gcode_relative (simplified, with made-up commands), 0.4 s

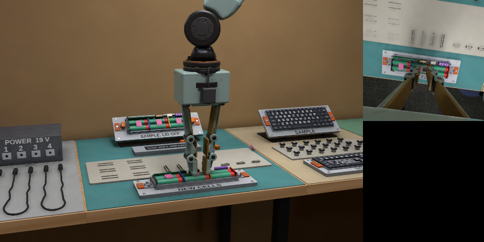R 741 -234 56, 1 0 -100, -100 0 -1, 22. Base. Camera 1064 738 421, -26 -93 -24, -96 27 0

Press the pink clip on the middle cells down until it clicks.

G91 G1 X0.0 Y0.0 Z7.0 A0.0 B0.0 C0.0 S22.2
